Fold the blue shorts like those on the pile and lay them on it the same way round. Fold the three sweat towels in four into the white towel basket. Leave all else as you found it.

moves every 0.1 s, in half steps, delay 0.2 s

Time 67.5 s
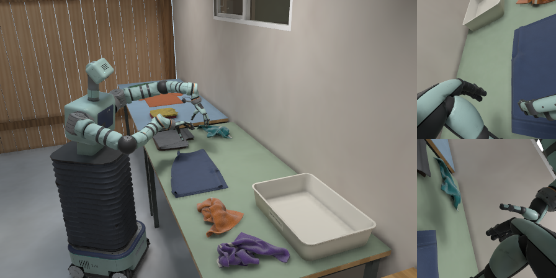C522 R462690729552585502561461568080t513489603i518588605m504590605e394667645 L480677746477597512414474543081t513510603i518411604m504410606e421636806

R466504473512550539500e507474509
R467500476507546531500e507478509
R470496479504538523500
R477494482501532518500
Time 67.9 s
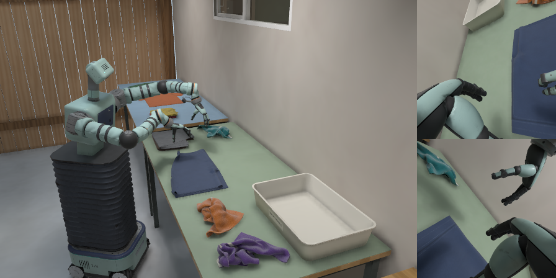C522 R454693723517599501594484530080t513489603i518588605m504590605e396661646 L481676746477597512414474543081t513510603i518411604m504410606e421635806

R482494486501526513500
R485494490501518509500
R490496492500510506500
R493496495
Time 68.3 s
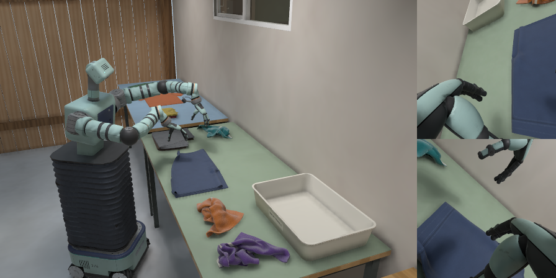C522 R448693719503600500600497505080t513489603i518588605m504590605e397657647 L480677746477597512414474543081t513510603i518411604m504410606e421636806

R496496498
hold
hold
hold
hold
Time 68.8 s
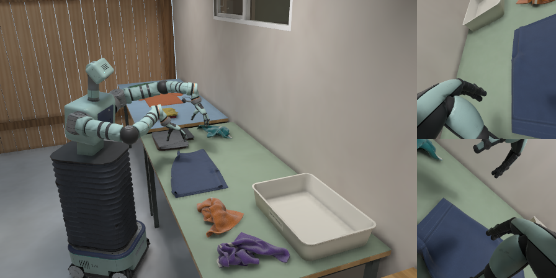C522 R447693718500600500600500500080t513489603i518588605m504590605e397656647 L480677746477597512414474543081t513510603i518411604m504410606e421636806

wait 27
R497500507t500511502i500494501m500494500 L497500503498506499500t500490501i500509501m500506499
R497504514t500516502i500489501m500489500 L497502507497512497500i500515501m500511499
R497508518501500498500t500514501i500489500m500488500 L499504513497516497500t500490501m500511500
R496510520t500505500m500489500 L498508514495518496500t500492500i500505500
R495512522499502497500t500503500i500500499m500495500 L498512514495520496500i500502500m500506500
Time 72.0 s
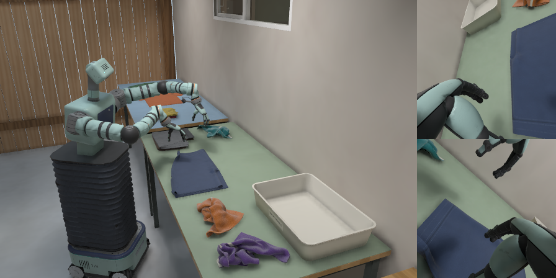C522 R447694720500600500600500500068t513500605i518579607m504582605e397656649 L481677747479597512416476549070t513502604i518422605m504418605e421637808

R495512522i500501500m500499500 L499514513494522498500t500497500i500502500m500501500
R497514524501500498500t500507500i500497500m500499500 L497516512494522498500t500493501i499505500m500502500
R497516524t500501500i500498500 L497520512493524495500t500499500i500501500m500502500
R497518524501500498500t500503500i500497500m500498500 L497524512493526495500
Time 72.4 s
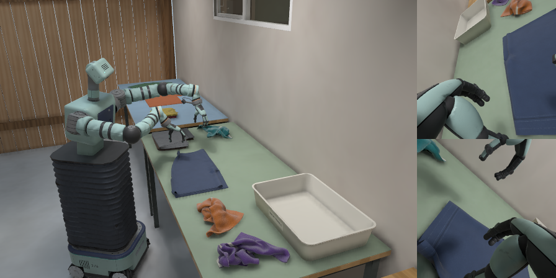C522 R447697725501600500600499500059t513504605i518577605m504576605e398658653 L481681750483598511425480563059t513496604i518426605m504424605e420641812

R497520523499500497500t500498500 L497528512493526495500t500502500i500498500
R496522520500500496500 L498532510493526495500
R496522520 L498534510493528495500
R500522517 L497534507493528495500
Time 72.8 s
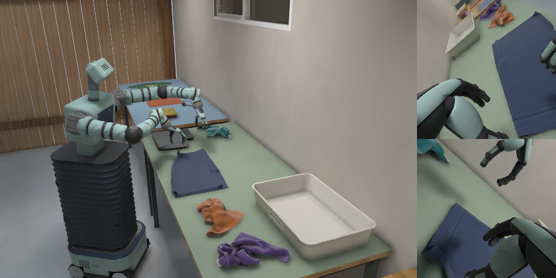C522 R447702731503600499600497500054t513507605i518573605m504574605e399661659 L481687753489599509438486577056t513495604i518427605m504426605e418647816

R500524517501500498500 L498536506494528493500
R498524514 L498540506493528495500
R497524512501500498500 L496542505493528495500
R501524509 L497540503493526495500
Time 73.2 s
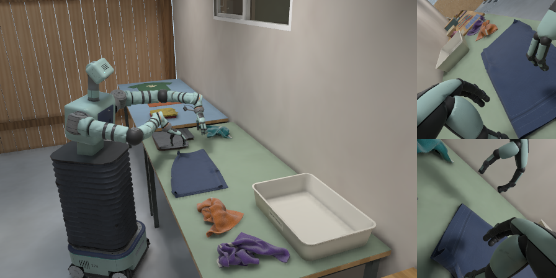C522 R447708735504600500600496500055t513506605i518573605m504574605e399664663 L482696755495600505456493590057t513495605i518426605m504426605e417654818

R501524509501500498500 L497540501493526495500
R500524506 L496540498495524496500
R500524506 L496540498495520496500
R500524506 L496542498494518498500
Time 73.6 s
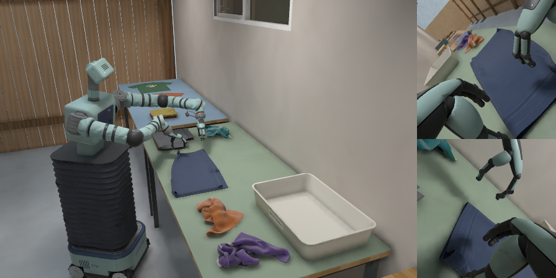C522 R448714738505600500600495499055t513505605i518573605m504574605e398668666 L482706756499600501476499597057t513495605i518426605m504426605e417662817

R500522504 L497542497496516498500
R499522502 L497542497496514498500
R499520502 L498540495496512498500
R499518502 L496536494498510499500
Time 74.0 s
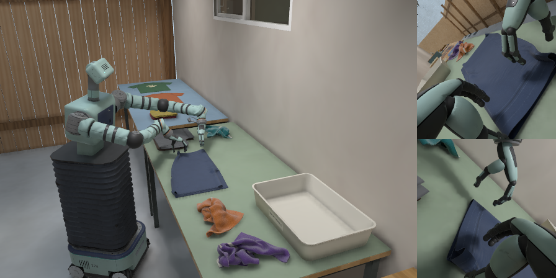C522 R448720739505600500600495499055t513505605i518573605m504574605e397671668 L482716755500600497489503599057t513495605i518426605m504426605e416669813

R500514500 L496530494498508499500
L497516497
R496498498 L496502498500502500500
hold
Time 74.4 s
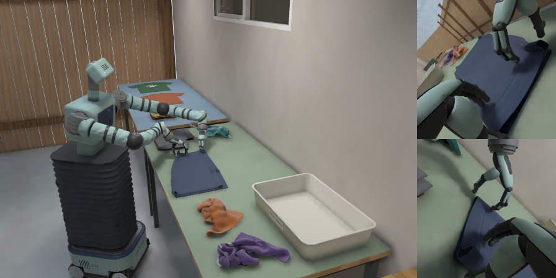C522 R449725740505600500600495499055t513505605i518573605m504574605e396673669 L482725754500600495496505600057t513495605i518426605m504426605e417674808

hold
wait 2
R499498497 L498494499
hold
R499496497
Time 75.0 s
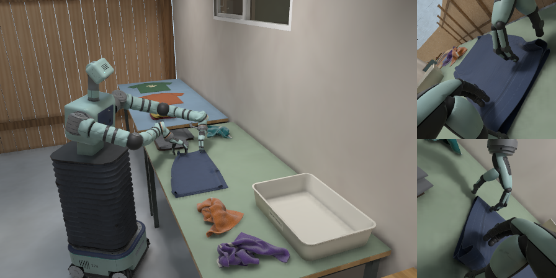C522 R449725739505600500600495499055t513505605i518573605m504574605e396674669 L482725755500600495497505600057t513495605i518426605m504426605e417674808

hold
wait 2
R496500498 L498500499
R496506498 L498506499
R498512499 L496512498
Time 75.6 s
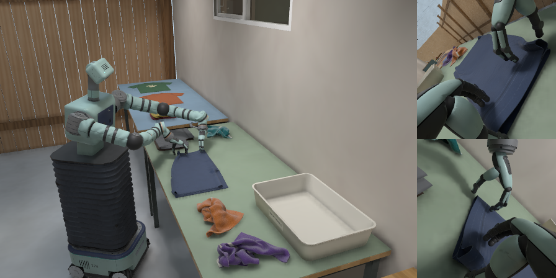C522 R449725739505600500600495499055t513505605i518573605m504574605e396674669 L482725755500600495497505600057t513495605i518426605m504426605e417674808

R498514499 L497512497
R496512498 L497512497
R496510498 L496512498
R498510499 L496510500
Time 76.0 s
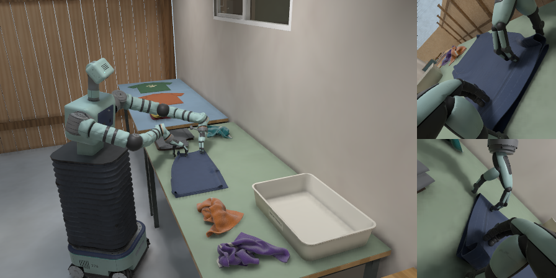C522 R449728739505600500600495499055t513505605i518573605m504574605e396675670 L482728754500600495497505600057t513495605i518426605m504426605e417675806

R499506497i500501500 L496506498
Ri500501500 L496504498
R499504497
L498504499
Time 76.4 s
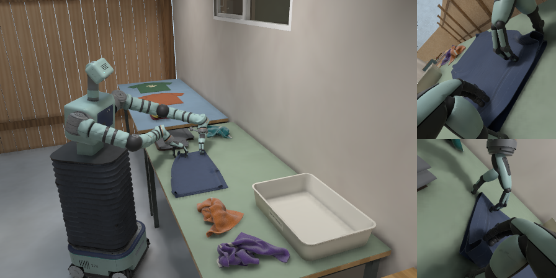C522 R449730739506600500600494499056t513505605i518574605m504574605e395676670 L482730754500600494497506600057t513495605i517426605m503426605e417676805

hold
L496506498m500501501
hold
Rt500499499
L498504499
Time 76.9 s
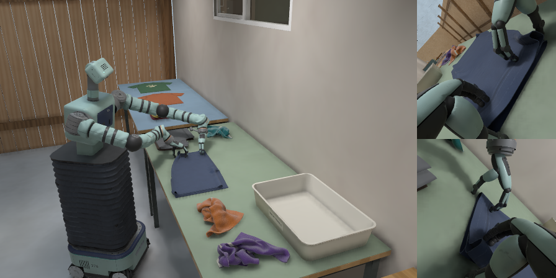C522 R449730739506600500600494499056t513505604i518574605m504574605e395676670 L482730754500600494496506600057t513496605i517427605m503426605e417677805

Lt499499500
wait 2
Rt500507500i500495500m500495500 Lt500495500i500505500m500505500
R499502497t500507501
Ri500495500 Lt500495500i500505500m500505500
Rt500505500i500495500m500495500 Lt500495500i500505500m500505500
Rt500504500i500494500m500495500 Li500505500m500505500
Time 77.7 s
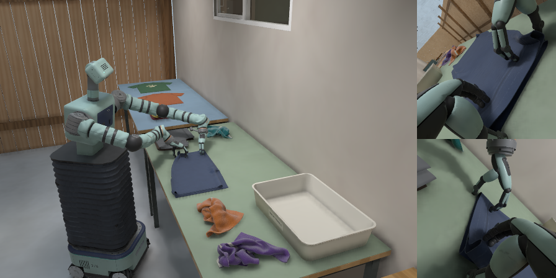C522 R449730739506600500600494499050t513510604i518573605m504572605e395676670 L482730754500600494497506600052t513493604i518428605m503428605e417677805

Lt500496500i500505500m500505500
Rt500504500m500495500 Lt500496500i500505500m500505500
Rm500495500 Lt500496500i500505500m500505500
Rt500503500 L497504503t500496500i500505500
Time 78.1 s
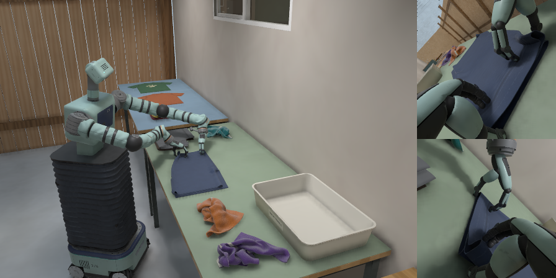C522 R449730739506600500600494499044t513514604i518571605m504570605e395676670 L482730754500600494497506600046t513489605i518430605m504430605e417677805

Rt500503500i499499500m500495500 Lt500496500i500505500m500505500
Rt500503500m500495500 Lt500496500i499500500m500505500
Rt500503500m500495500 L497506503t500496500
Rt500503500i500499500m500499500 Lm499500500
Rt500503500 Lt500496500
R496504498t499503500i500499500
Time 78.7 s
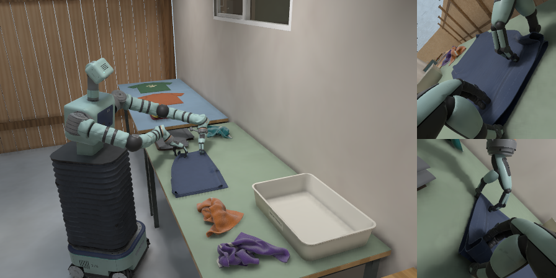C522 R449730739506600500600494499038t513519605i518572605m504568606e395676670 L482730754500600493497507600039t513482605i518431605m503431605e417677805

Rt499503500m500499500 Lt500496500i500501500
R498504499t500503500m500499500 L497504501t500496500i500501500m501500500
Rt500504500 Lt500496500
Lt500496500
Rt500504500 Li500501500
L497506501t500497499
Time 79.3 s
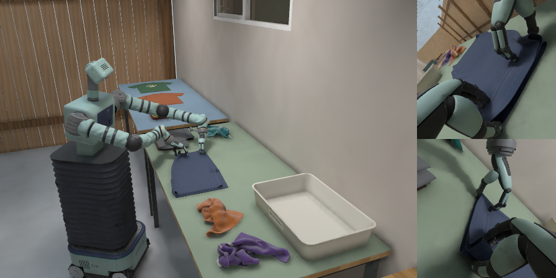C522 R449730739506600500600494499035t513522605i518572605m503569605e395676670 L482730754500600494497506600035t513477605i517430605m503430605e417677805

Rt500503500 Lt500497499
Rt500504500 L497504501t499497500
Rt500504500 Lt499499500
Rt500505500
Rt500505499 Lt500497500i500501500
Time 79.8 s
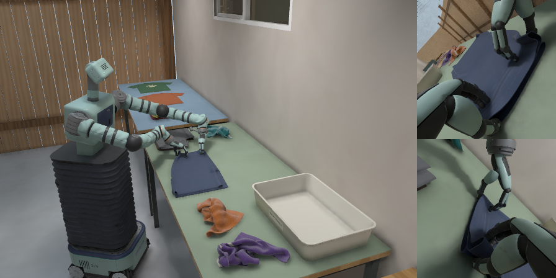C522 R449730739506600500600494499031t513526605i518572605m503569605e395676670 L482730754500600494497506600031t513473604i518429605m504429605e417677805

Rt500505499
Rt500505499
Lt500497500
Lt500497500m500500501
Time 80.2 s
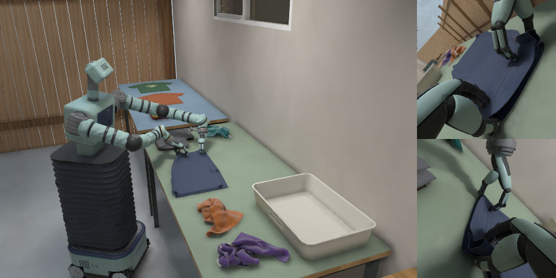C522 R449730739506600500600494499027t512531605i518572605m503569605e395676670 L482730754500600494497506600030t513472605i518429605m504429605e417677805

Rt500503500 Lt500497500
Lt500496500
Lt500496500
Rt501504500 Lt500496499
Lt500495499
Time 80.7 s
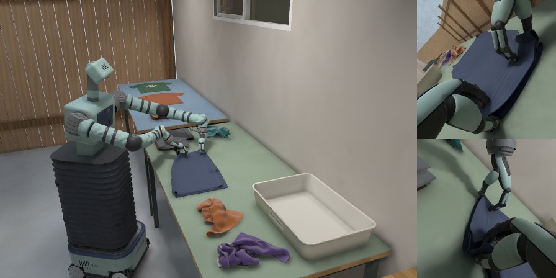C522 R449730739506600500600494499024t512534605i518572605m503569605e395676670 L482730754500600494497506600027t513469605i518429605m504429605e417677805

Rt501505500 Lt500495500
Rt500506499 Lt500497500
Rt501507497i500494500m500497499 Lt500496500
Rt502519492i499485499m500491499 Lt500495499
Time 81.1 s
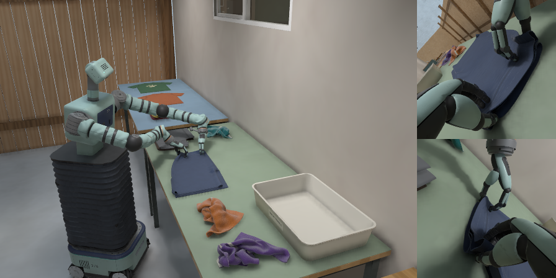C522 R449730739506600500600494499022t512536605i518573605m503569605e395676670 L482730754500600494497506600023t513465605i518429605m504429605e417677805

Rt504528486i499477497m500487498 Lt501488495i500509500m500505500
R496504498t504526486i499476496m500487497 Lt502478488i499517498m500509498
Rt503518489i500481496 Lt503474484i499522497m500512498
Rt503517490i500479496m501488497 Lt502480487i499520496
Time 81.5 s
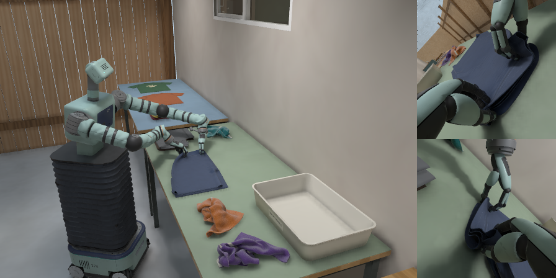C522 R449730739506600500600494499002t513551600i517567605m503565605e395676670 L482730754500600494497506600015t514457603i518430605m504430605e417677805

L498504504t501486492
Li499518496
Rt503517489m500488497 Lm500508498
Lt501486492i499519496m500509498
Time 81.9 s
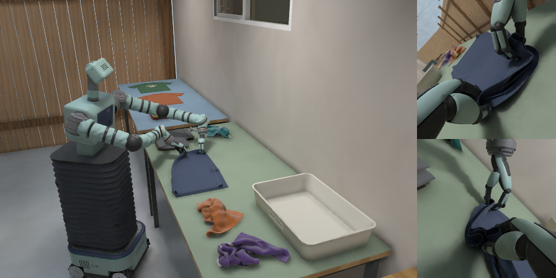C522 R449730739507600500600493499000t514553600i518567605m504565605e395676670 L482730754500600494497506600001t515447598i518434605m504433605e417677805

hold
hold
hold
hold
Lt502485491i499521495m500511498
hold
hold
Lt502485490
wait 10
R498492499 L500492500
R503478499 L500478500
R501464498 L499464497
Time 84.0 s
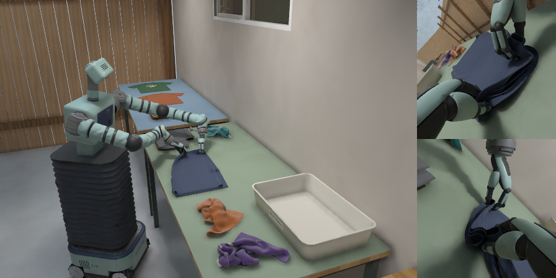C522 R449730739507600500600493499000t514553600i518567605m504565605e395676670 L482730754500600494497506600000t515446599i518433605m504433605e417677805

R498454495i499480495m500488497 L498454495i500522495
R497450492 L497448492m500511497
R497446490 L497444492
R499442491i499480495 L499440491
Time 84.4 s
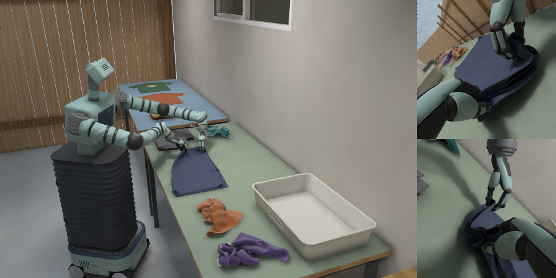C522 R450723739505600500600495499000t514552600i518566606m504564605e396673669 L482724753500600495497505600000t515446599i517433605m504433605e417674807

R502440490e508466490 L500438489
R501438487500498500500e509462489 L500438489500498500500
R498436488 L499436487
R499436487 L497436486
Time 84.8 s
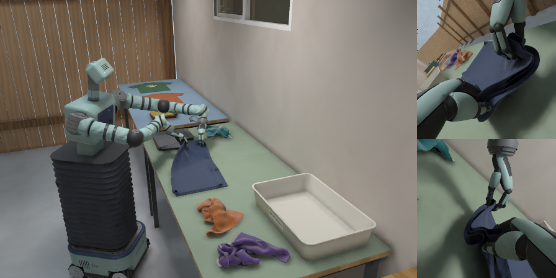C522 R451711737505600500600495499000t514552600i518565605m503564606e398667666 L483711751500600495497505600000t515446599i518433605m504434605e419668808

R502436486 L499436487
R502438484500498500500 L500438485500498500500
R502438484 L500440485
R502442484 L500442485500498500500
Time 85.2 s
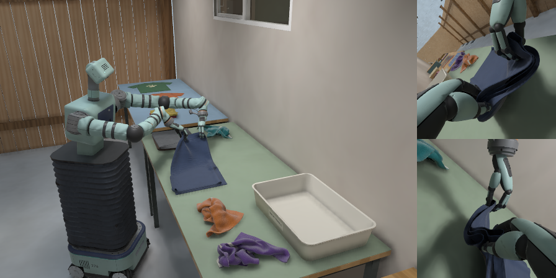C522 R451697734505600500600495500000t513552600i518565605m503564606e399660663 L483698749500600495496505600000t515446599i518433605m504434605e420662807

R500444485498498499500 L500444485
R500448485 L499450487500498500500
R502456486500498500500 L499454487
R501462487 L498462488498498499500
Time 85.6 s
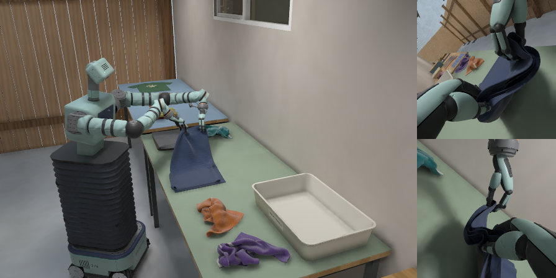C522 R452685731506600500600494502000t513552600i518565605m503564606e400653660 L484685746500600495495505600000t515446599i518433605m504434605e422655805

R501468487 L497468490
R499480493 L499480493
L497492497
hold
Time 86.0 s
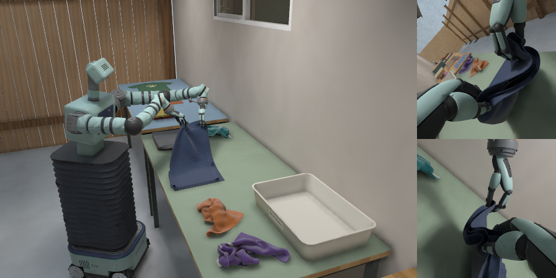C522 R453677728505600500600495503000t513552600i518565605m503564606e400648659 L484677743500600494493506600000t515446599i518433605m504434605e423651803

hold
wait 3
R494496498 L494498498
hold
hold
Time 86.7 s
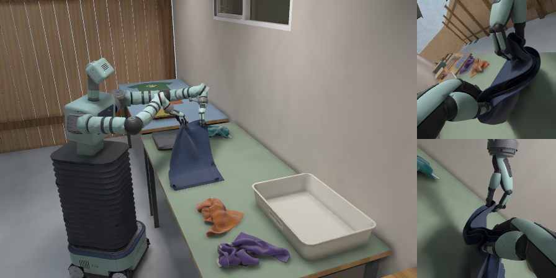C522 R453676728505600500600495503000t513552600i518565605m503564606e400648659 L485677743500600494493506600000t515446599i518433605m504434605e423650802

hold
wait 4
R496478494501500498500 L495476496
R498458488 L497456492
R498448484501498498500 L496446488e505462476
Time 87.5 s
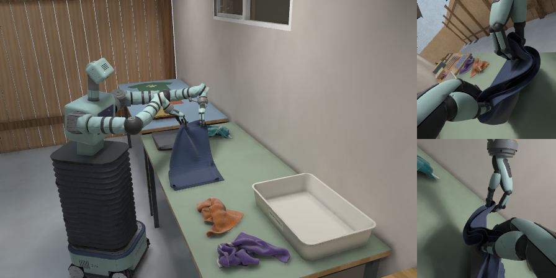C522 R453676728505600500600495503000t513552600i518565605m503564606e400648658 L484676743500600494493506600000t515446599i518433605m504434605e423651802

R499444482 L498442484498498499500
R501436481500498500500 L500438485499496497500
R502432479498496499500 L498434484501496498500
R501430477499494497500 L497430481500494500500
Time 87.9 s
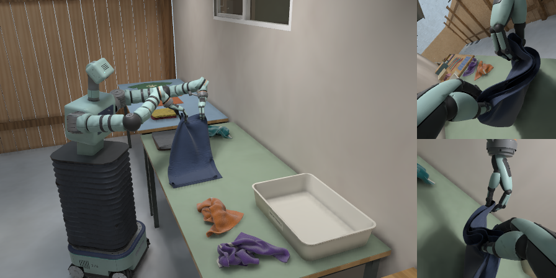C522 R454665725506600501600494504000t513552600i518565605m503564606e399642656 L485665740500600494492506599000t515446599i518433605m504434605e423644799

R501428472500494500500 L497428480500494500500
R499428471500494500500 L496428479500494500500
R499426470500492500500 L491428479500492500500
R500428468500490500500 L491428479501490498500
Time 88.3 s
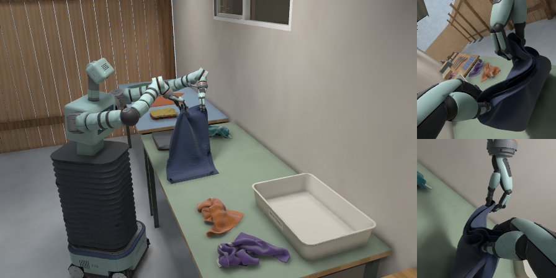C522 R455650720506600501599494508000t514552600i518565605m503564606e398634654 L485650736501600494488506599000t515446599i518434605m504434605e423634792

R500428468501490498500t503518488 L491430479501488498500
R499430465501488498500 L489432478500486500500
R498432462500486500500 L486434477500484500500
R498434456498480499500 L482434475501482498500
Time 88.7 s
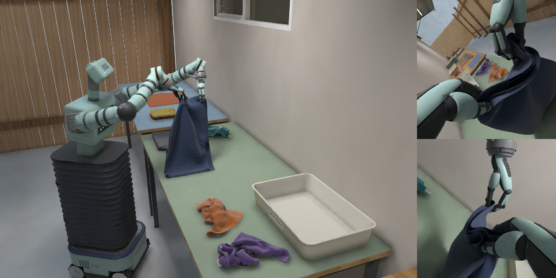C522 R456634713507600502598493516000t514552600i518565605m503563606e396627652 L485635732501600494480506598000t515446599i518434605m504434605e421624783

R498434452499476497500 L478436474499476497500
R497438449501474498500 L474442474499472497500
R498444452500472500500 L470446477500472500500m500511497
R499452454498472499500 L470454477500474500500
